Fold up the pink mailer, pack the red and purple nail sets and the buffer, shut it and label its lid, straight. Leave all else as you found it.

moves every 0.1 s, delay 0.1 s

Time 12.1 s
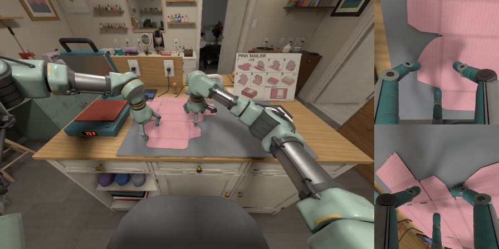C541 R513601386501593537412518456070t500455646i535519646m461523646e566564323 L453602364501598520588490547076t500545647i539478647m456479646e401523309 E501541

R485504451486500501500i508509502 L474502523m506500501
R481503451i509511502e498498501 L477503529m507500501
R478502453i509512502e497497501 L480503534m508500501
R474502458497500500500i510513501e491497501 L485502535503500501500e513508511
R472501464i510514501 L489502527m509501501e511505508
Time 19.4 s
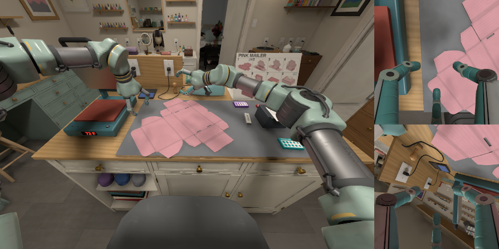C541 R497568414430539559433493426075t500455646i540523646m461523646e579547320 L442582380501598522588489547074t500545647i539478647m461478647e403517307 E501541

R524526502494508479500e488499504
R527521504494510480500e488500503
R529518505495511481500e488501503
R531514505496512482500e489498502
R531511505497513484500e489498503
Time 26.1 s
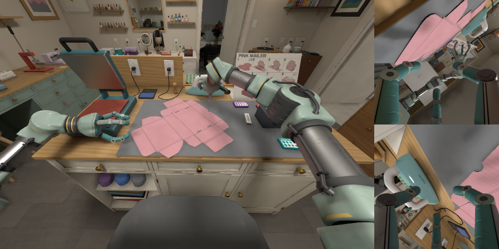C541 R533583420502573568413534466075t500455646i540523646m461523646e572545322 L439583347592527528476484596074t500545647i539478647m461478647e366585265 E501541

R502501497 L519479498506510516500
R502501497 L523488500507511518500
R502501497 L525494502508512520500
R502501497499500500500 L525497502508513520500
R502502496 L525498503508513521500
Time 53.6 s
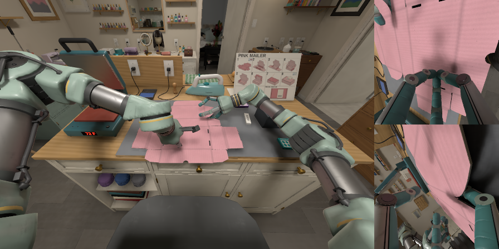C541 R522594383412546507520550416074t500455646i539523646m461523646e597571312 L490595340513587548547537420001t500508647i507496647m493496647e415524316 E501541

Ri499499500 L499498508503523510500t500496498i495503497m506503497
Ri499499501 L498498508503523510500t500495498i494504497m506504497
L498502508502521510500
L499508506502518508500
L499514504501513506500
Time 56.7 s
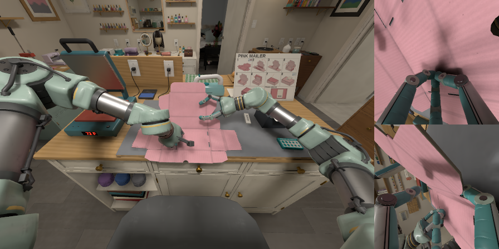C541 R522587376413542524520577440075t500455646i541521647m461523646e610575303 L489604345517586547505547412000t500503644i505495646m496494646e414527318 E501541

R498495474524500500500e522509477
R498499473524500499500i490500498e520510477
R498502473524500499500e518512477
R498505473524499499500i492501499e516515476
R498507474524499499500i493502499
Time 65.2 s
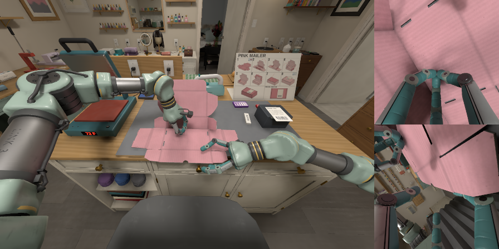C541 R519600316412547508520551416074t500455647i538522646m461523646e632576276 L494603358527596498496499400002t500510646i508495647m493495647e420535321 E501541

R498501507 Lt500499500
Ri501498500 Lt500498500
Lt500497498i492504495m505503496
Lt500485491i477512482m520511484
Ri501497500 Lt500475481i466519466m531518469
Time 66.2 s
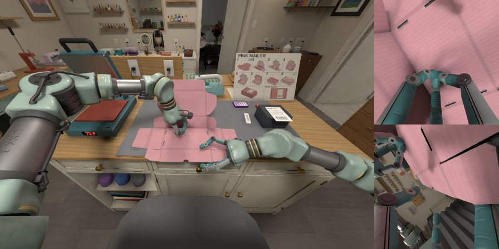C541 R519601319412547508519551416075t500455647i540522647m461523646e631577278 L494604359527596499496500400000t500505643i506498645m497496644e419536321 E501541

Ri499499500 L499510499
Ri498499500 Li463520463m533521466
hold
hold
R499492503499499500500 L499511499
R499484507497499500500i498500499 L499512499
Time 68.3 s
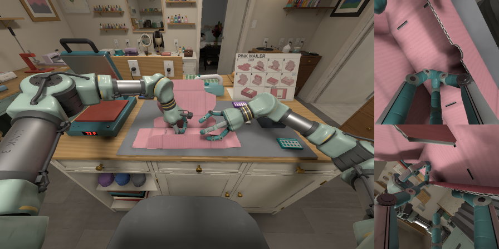C541 R520587344412547496521531407072t500455647i534522646m461523646e619572296 L494605360528596500496501400000t500505643i506498645m497496644e419537322 E501541

R523492476i508494500
R531497471504500500500i507497500
R537504469506500500500i507498500
R541512467509500500500
R539516468510499500500i504500500
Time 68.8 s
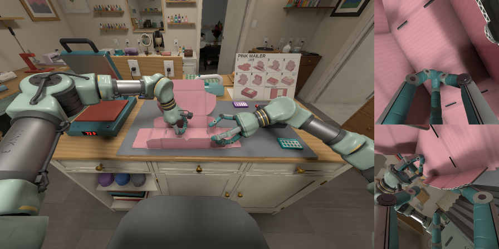C541 R530586334412547499520535409074t500455647i542515646m461523646e627571286 L494605360528596500496501400000t500505643i506498645m497496644e419536322 E501541

R518518480508499500500i502502500e517500471
R495515495i496507500
R483507512i495507500
R484497522i495505500
R488490528
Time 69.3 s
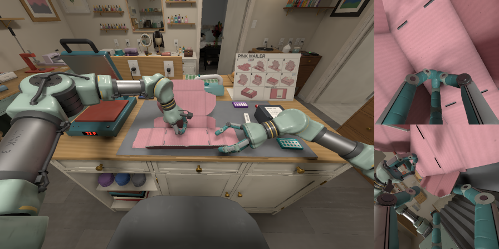C541 R534592330412547502521543412075t500455647i541521646m461523646e633572276 L494605360528596500496501400000t500505643i506498645m497496644e419537322 E501541

R489488529
R484488527
R478490523
R473492517
R470494511i499497500
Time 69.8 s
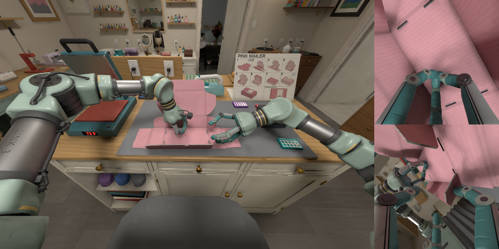C541 R528588341412547502521543412075t500455647i539524646m461523646e627572287 L494605360528596500496501400000t500505643i506498645m497496644e419536322 E501541

R471495504
R476497499i499497500
R484498497
R492499497
R503499498i498499500
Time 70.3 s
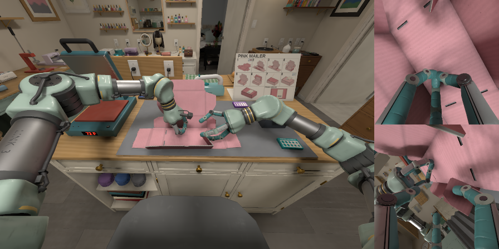C541 R519586342412547502521543412075t500455647i540522646m461523646e621572293 L494605359528596500496501400000t500505643i506498645m497496644e419536322 E501541

R512499498
R524499499i498500500
R533498499t500501500i498500500m501500500
R540496500i499501500
R543493500t500504497i497499496m503498497
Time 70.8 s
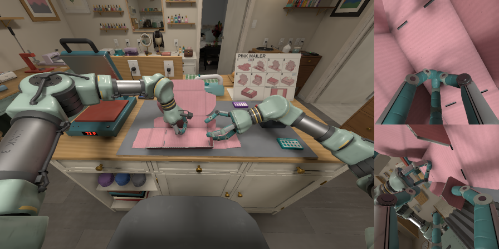C541 R527586342412547502521543412073t500455647i538521646m461523646e624571290 L494605359528596500496501400000t500505643i506498645m497496644e419536322 E501541

R547488499t500504500i495498499m506496499
R548483498t500513498i485492495m517490495
R541483497t500502499i499500500m502499500
R530486498t500509497i490494496m511494496
R517492498t500496497i506503498m494504498
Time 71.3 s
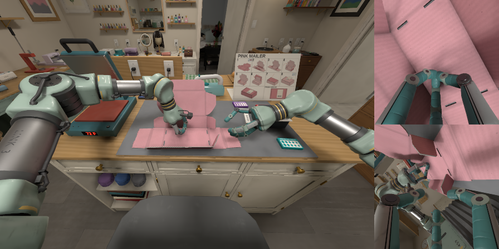C541 R545581341412547502521543412053t500464644i529517643m471517643e631568281 L494605360528596500496501400000t500505643i506498645m497496644e419536322 E501541

Rt500501499i498499498m502499498
Rt500509496i489494494m511494494
Rt500500499i500500499m500500499
R499499500t500505497i495497497m505497497
Rt500491500i512507502m488507502
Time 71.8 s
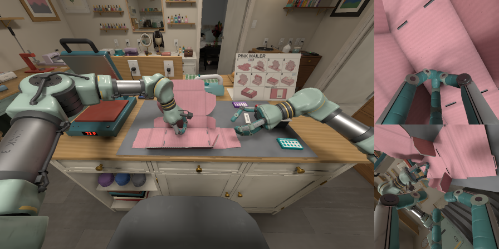C541 R548580341412547502521543412042t500468641i524514639m477514639e633567279 L494605360528596500496501400000t500505643i506498645m497496644e419536322 E501541

R498498501502498498500t500495500i507504501m493504501 L499508498t500502504i497500502m499502503
R497497503505495496500t500494500i508505501m492504501 L499500498
R496496505508491493500t500500499i502501500m497501500 L498485498t500507503i504496500m492498502
R495496507511488491500t500505498i496497498m504497498 L497466498499499500500i502497498m492498501
R494495507512487490500t500503496i499499498m501500498 L493448497498496498500t500507500i505496498m490496500
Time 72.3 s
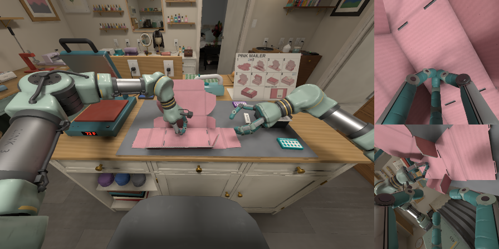C541 R548580342414551499528547416057t500463640i532518640m468518640e632565281 L494603359527596498496499400002t500510647i509496647m493495647e419535321 E501541

R493494505513486489500t500505497i494497498m506497498 L486439495496491494500t500505500
R493493505514486489500t500498499i500500497m499501497 L478445494494487492500t500506500i506496500m494496500
R493494506514485489500t500501498i500500499m500500499 L472457494493484489500
R494495507513485489500t500505499i492495496m508495496 L469467494492482488500t500506500i506497500m495497500
R494495508513485489500t500499499i500500496m501500496 L468474494491481488500
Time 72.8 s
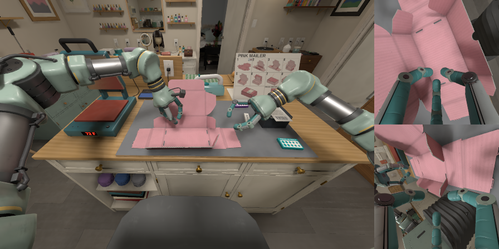C541 R546578344423564493551555434050t500467636i528516637m471517637e627560289 L487582357536593497511493401020t500518647i515491646m484491646e412527316 E501541

R494495507513486489500t500502497i499500496m501499496 L468478494491481488500t500505500i505497500m496498500
R494494506514486489500 L470480493490481488500
R494495506514486489500t500503498i499500500m500500499 L472483494490481488500t500504500i504498500m496498500
R494494506514485489500t500500501i495497498m505497498 L475485495489481489500t500503500
R493495506513485488500t500499500i498498500m502499500 L478488496488481489500t500504500i504498500m496498500
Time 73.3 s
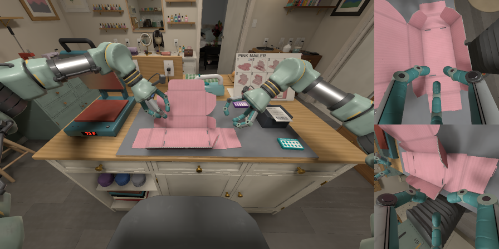C541 R545577347435576492571556456043t500470633i525515633m474515632e621553295 L476574355552585497534476409033t500525647i521488646m479488646e396530308 E501541

R493495506513485489500t500502499i499499500 L481490496487481490500
R492495506513485489500t500505498i499499500m502499500 L483493496486482490500t500504500i503498500m497498500
R491496505513485489500t500508497i493496497m507496497 L486494496486482490500
R490496505513484489500t500503500i498499500m502499500 L487496497485482490500t500503500i503498500m497498500
R487497504512484490500t500503499i495497498m505497498 L489497497485483490500
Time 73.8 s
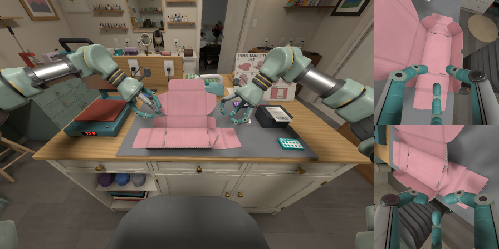C541 R542576350450586495586549483031t500475631i520512631m480512631e615546301 L469570354565576497551454427043t500530647i525485646m475485646e387534302 E501541

R484497503511484490500t500508497i490494494m511494494 L490498498484483490500t500503500i503498500m497498500
R481498502511483491500t500503501i499499501m501499501 L490498498484483490500e489509491
R477500501510482491500t500502502i499500503m501500503 L490498498484483490500t500503500i503498500m497498500
R474501500509482492500t500497502i503502504m497502504 L490498497484483490500i502499500m498499500
R471502499508481492500t500505498i493496497m507496497 L491498497485483491500t500503500i502499500m497499500
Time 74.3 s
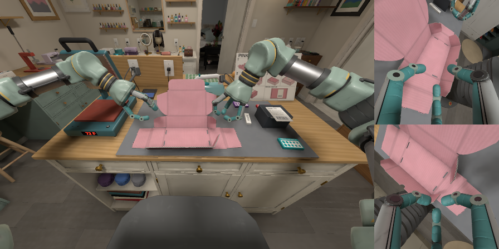C541 R535576352463593498592537511022t500480632i516509631m484509632e608539306 L465569354575566498558433453051t500534647i529483646m471483647e381538298 E501541

R468503498507481492500t500503501i498499501m502499501 L491498497484483491500m498499500
R466506497507481492500t500505501i497498501m503498501 L491498497485483491500t500503500i503498500m497498500
R465511497506482492500t500503501i498499502m502499502 L492498497484483490500i502499500m498499500
R467518497506483493500t500504500i497498501m503498501 L491499497484482490500t500503500i503498500m497498500
R470527497505486494500t500504500i496498500m504498500 L492498497484483490500m498499500
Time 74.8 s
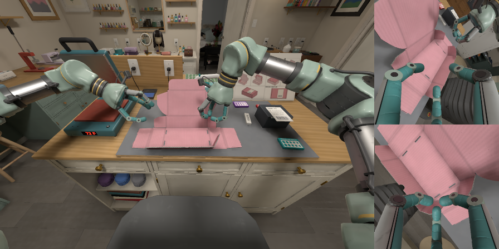C541 R522579352474597499589524538013t500485632i512507632m488507632e596535312 L462569354583556504556418484058t500537647i532481647m468481647e376542292 E501541

R475536498504489496500t500504500i496498500m504497500 L492498497484483490500t500503500i503498500m497498500
R480542498t500504500i496497500m504497500 L492498497484483491500i502499500m498499500
R485545498t500504500i496497500m504497500 L492498497485483491500t500503500i503499500m498499500
R489544498t500504500i496497500m505498500 L492498497485483491500i502499500m498499500
R492539498t500505500i496498500 L492498496484483490500t500503500i503498500m497498500
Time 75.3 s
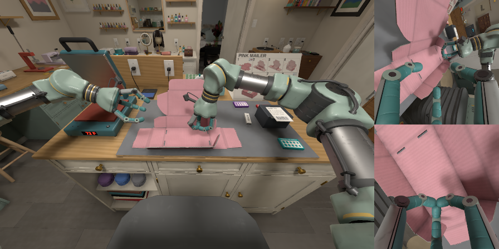C541 R513594351479598500585518549001t500491633i507504633m493504633e587541317 L458568353588546513544412515066t500541647i536480647m465480647e371546285 E501541

R495531499t500504499i498499498m502499498 L492498496484483490500
R497524499t500503498i495498496m505497496 L492498496485483491500t500503500i503498500m497498500
R499518499i494497496 L494498497486484492500i502499500
R501513498 L496498497489488494500
R501507499t500503498 L498498498
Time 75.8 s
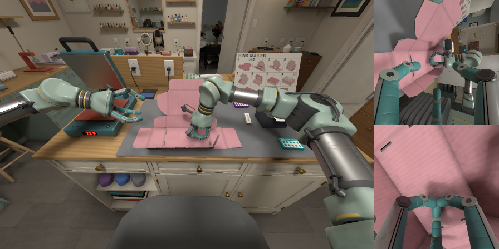C541 R511606352479598500585518549000t500492633i507503634m493504634e586549319 L455568353589539525526413543073t500545647i539478646m461477647e366548278 E501541

L500498498497497498500
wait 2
R501502499
hold
R501502499500499500500t500502499i496498497
Rm505498498
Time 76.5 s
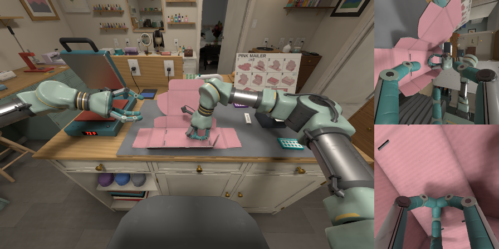C541 R511607352479598500585518549000t500492633i506503633m494503633e586550319 L454568353589538527522415547074t500545647i539478646m461477647e365548277 E501541

L502499500
hold
hold
hold
Rt500502499i496498497m504499498
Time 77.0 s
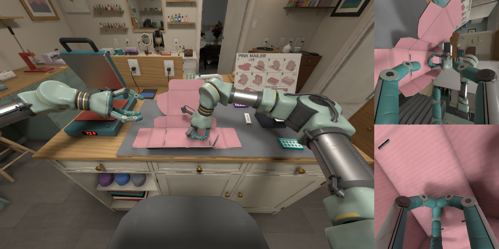C541 R511607352479598500585518550000t500492632i507503633m494503633e586550319 L454568353589538527522415547074t500545647i539478646m461477647e365548277 E501541

hold
Ri497498497
R501505499t500501499
R501507499m504499498
R501509499
R501509499 L501498499
hold
Ri497498498m503500499
Rt500501500
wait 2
R501509500 L503504506503500500500
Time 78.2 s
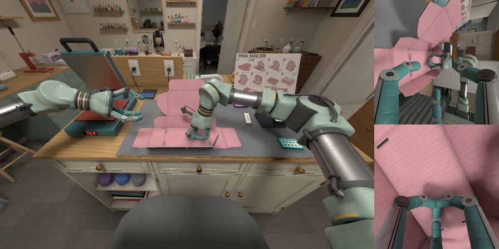C541 R511607352479598500585518550000t500492631i507503632m494503631e586550320 L454568353589538527522415547074t500545647i539478646m461477647e365549277 E501541

R501510500 L506510515506500500500
R501511500t500500501m503501500 L510520529510500501500e511509521
Ri498498499 L513529540514500501500e516516530
L514538543515499501500
Rt500500501 L513543539513499501500
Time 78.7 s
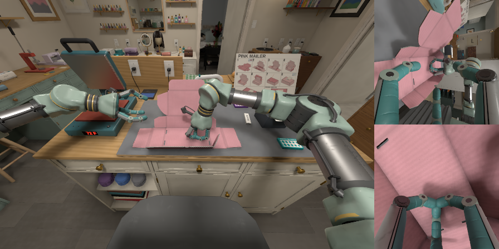C541 R511608352479598500585518550000t500492631i507503632m494503631e586551320 L457573361588535530522411539074t500545647i539478646m461477647e368551283 E501541

L510546526509499500500
L508547514
L513539504
Rt500500501 L520529500
L524518498
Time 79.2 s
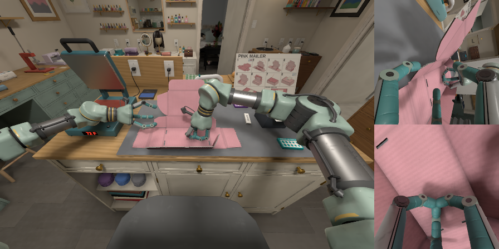C541 R511608352480598500585518550000t500491630i507502632m494502631e585550320 L461591371588532535522407528074t500545647i539478646m461477647e374563290 E501541

L524510497
Rm502502500 L517502493
L510494489
L505488483
R501510499i499499499 L504484479
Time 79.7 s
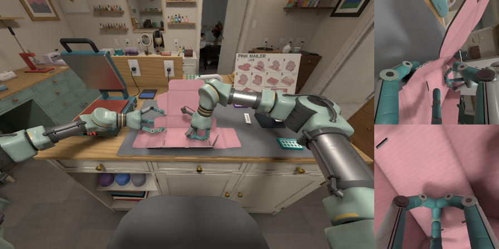C541 R511608352479598500585518550000t500491630i507502631m494502630e585550320 L469595369588531535522407528074t500545647i539478646m461477647e376565293 E501541

L507483477
L512484477
L518485479i497501500
L523488483i497502500
Rt500499501 L526491488i496503500
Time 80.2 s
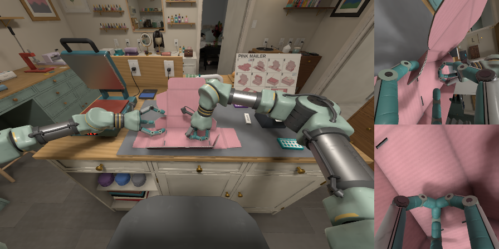C541 R511608352480598500585518550000t500491630i507502631m494503630e586550320 L472590361588531535522407528076t500545647i541476647m461477647e373560289 E501541

R501511499m502503500 L528494494
L526496499i495503500
Rm502503501 L522498502
L515499502i496502499
L507500502
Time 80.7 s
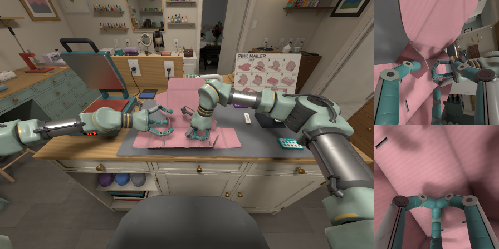C541 R511608352480598500585518550000t500491629i507502631m494502630e585550320 L481587358588531535522407528073t500545647i538478647m461477647e376555294 E501541

L495500501i499501500
L483499501e493505491
L470499500i501499500
L462497499i502499500
L460495496494500500500i502498500
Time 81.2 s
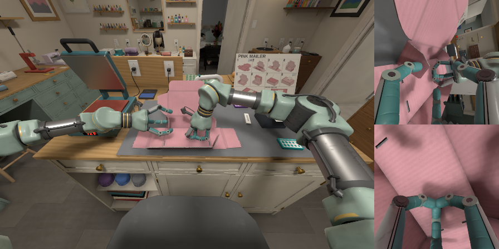C541 R511608352480598500585518550000t500491629i507502631m494502630e585551320 L479588359588532535522407528072t500545647i536480646m461477647e375556293 E501541

L464491493488500500500i502499500
L471488490482500500500
L477487489478500500500
L481488487475500500500
L483489485474500500500
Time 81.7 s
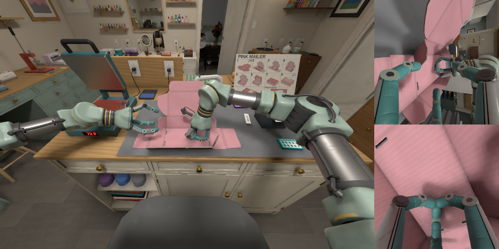C541 R511609352480598500585517550000t500491629i507502631m494502630e585551320 L465585356588537530522412543073t500545647i538478646m461477647e369554284 E501541

L486492480474500500500
L489496473475501500500
L493505462475501500500
L498512451476501500500
L502518444476500500500
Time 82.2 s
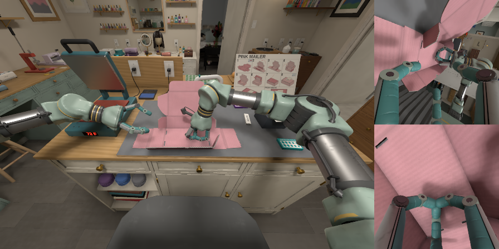C541 R511609352480598500585517550000t500491630i507502631m494502630e585551320 L459583347588545515522433571073t500545647i538478646m461477647e367549281 E501541

L507519445477500500500e493501484
Rt500499502 L518519462483500500500
L528516484489501500500
L530508504
L526501517
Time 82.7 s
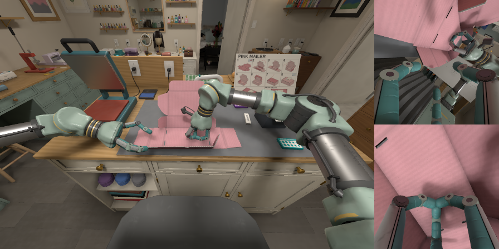C541 R511608352480598500585517550000t500491630i507502631m494502630e585551320 L463590329588547502522455586074t500545647i538478646m461477647e365549277 E501541

L518493525
L514488529
L516486528
L521486526
L527489519i500502501
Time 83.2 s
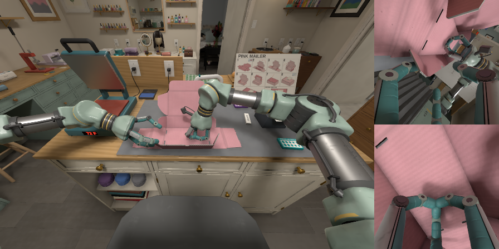C541 R511608352480598500585517550000t500491630i507502631m494502630e585550320 L470588338588547500523457587075t500545647i539476646m461477647e371548287 E501541

L531492513
Rm501504501 L530495505
L526497499i499503500
L517498497
L508499497i498502499
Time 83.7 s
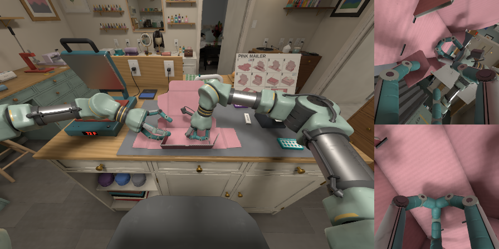C541 R511608352480598500585517550000t500491629i507502631m494503630e585550320 L481586342588547500523457587075t500545647i540477647m461477647e378545296 E501541

L496499498
L484499499i498500500e493498491
L471499499e487500484
L463499500i499499500e484502480
L470498500i499499500e488503485
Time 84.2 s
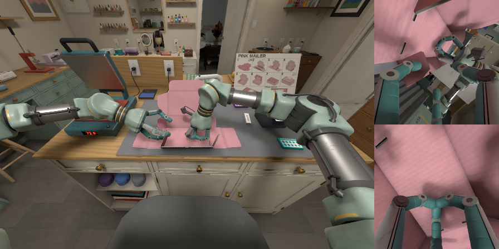C541 R511608352480598500585517550000t500491629i507502631m494503630e585550320 L479585342588547500523457587073t500545647i539479647m461477647e376544294 E501541

Li500499500e493502491
Li501499500
hold
hold
hold
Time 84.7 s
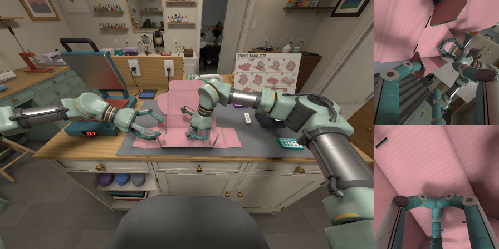C541 R511608352480598500585517550000t500491629i507502631m494503630e585550320 L471585342588547501522457587074t500545647i538478647m461477647e373545290 E501541

hold
hold
L501500501
hold
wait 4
L483494500
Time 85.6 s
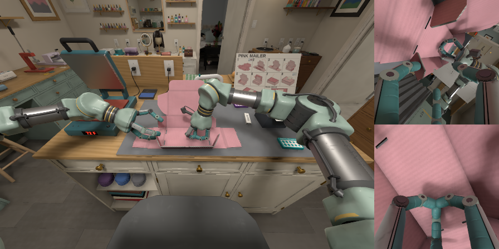C541 R511608352480598500585517550000t500491629i507502631m494503630e585550320 L471585342588547500523457587074t500545647i539478647m461477647e373545290 E501541

L467489500501500501500t500501500i501500500
L458485502504501501500
L461485503508504501500t500502500i502499500m498499500
L475489505513508501500
L489492507517511501500t500503500i503498500m497498500
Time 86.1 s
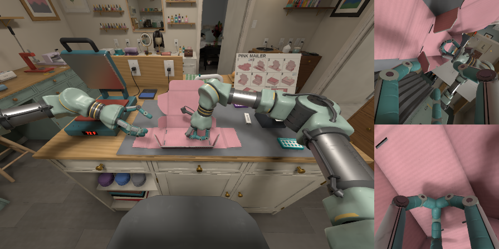C541 R511608352480598500585517550000t500491629i507502631m494503630e585550320 L458581343588548501525452584076t500546647i540477647m460477647e369545284 E501541

L501496508520512502500m498499500
L507498509521513502500t500503500i503498500m497499500
L509499509522513502500m498499500
L510499510522513502500t500503500i503498500m497498500
L510500509523513502500
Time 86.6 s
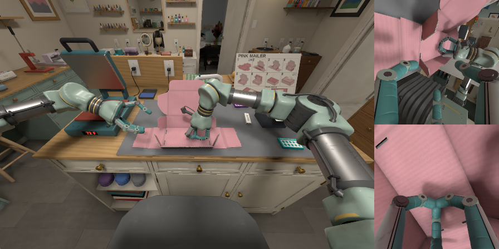C541 R511608352480598500585517550000t500491629i507502631m494503630e585550320 L458580346587549500539432562083t500550647i543475647m457475647e371546286 E501541

L510500509523513502500t500503500i503498500m497498500
L510500509523513502500e509500513
L511499510522513501500t500503500i503498500m497499500e509498512
L511499510522513501500i502499500m498499500e509500512
L510500509522513502500t500503500i502499500m498499500
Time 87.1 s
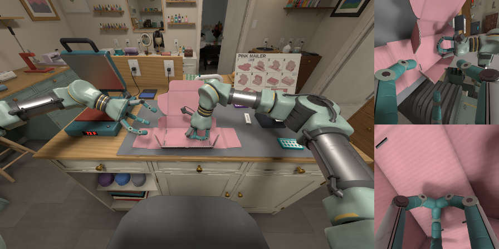C541 R511608352480598500585517550000t500491629i507502631m494503630e585550320 L462580350586551500549418530091t500554647i547473647m453473647e374546290 E501541

L509500509521512502500
L509499507518510502500
L506499505512507501500m499499500
hold
hold
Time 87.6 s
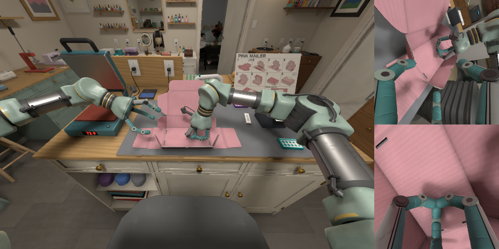C541 R511608352480598500585517550000t500491629i507502631m494503630e585550320 L465580353585553500553415501095t500556647i548472647m452472647e376547294 E501541

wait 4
Lt500503500i503498500m497498500
Lt500517499i515491499m485491499
Lt500536493i532482493m468482493
Lt500545484i540477485m460477485
Lt500536481i534481482m467481482
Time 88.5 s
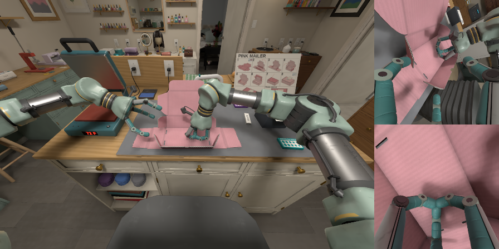C541 R511608352480598500585517550000t500491629i507502631m494503630e585550320 L465580353585553500553415500129t500573646i562464646m437464646e377547294 E501541

hold
Lt500509493i508495493
hold
Lt500501498
hold
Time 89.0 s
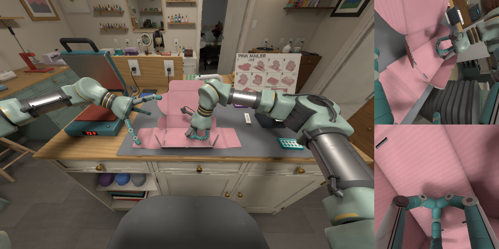C541 R511608352480598500585517550000t500491629i507502631m494503630e585550320 L465580353585553500553415500142t500609628i595445629m406445629e377547294 E501541

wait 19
L508503500
L515508500
L525516500
L531522500
L532528501
